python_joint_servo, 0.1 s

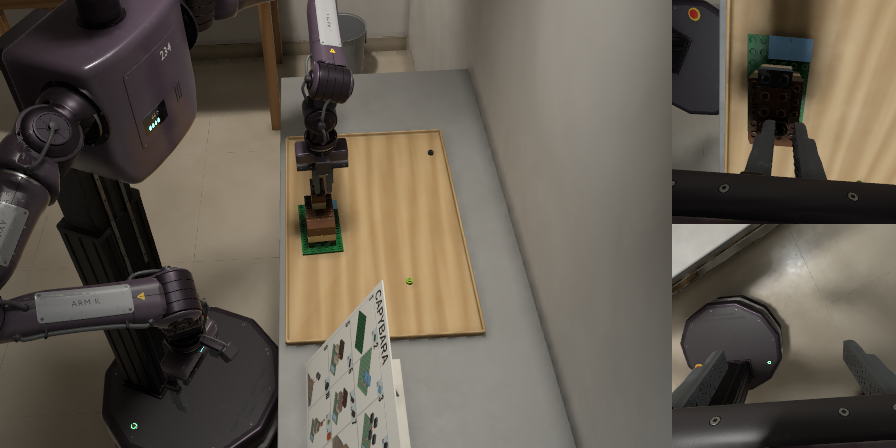R joints 53 77 -83 124 -69 -23 132, 306 -298 128, 0 0 -100, 0 -100 0, 110. L joints 77 60 -104 123 -72 -19 88, 337 223 150, 0 0 -100, 89 46 0, 16. Torso joints 841. Base. Camera 824 -846 1286, -27 63 -73, 93 37 -3
right.servo_j([0.920, 1.346, -1.457, 2.163, -1.198, -0.399, 2.304])
right.gripper.move(0.110)
left.servo_j([1.352, 1.050, -1.814, 2.150, -1.263, -0.326, 1.540])
left.gripper.move(0.016)
torso.move(0.841)
base.move(0.000, 0.000, 0.000)

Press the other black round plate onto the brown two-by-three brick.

right.servo_j([0.920, 1.345, -1.457, 2.163, -1.199, -0.399, 2.305])
left.servo_j([1.374, 1.134, -1.797, 2.125, -1.264, -0.281, 1.412])
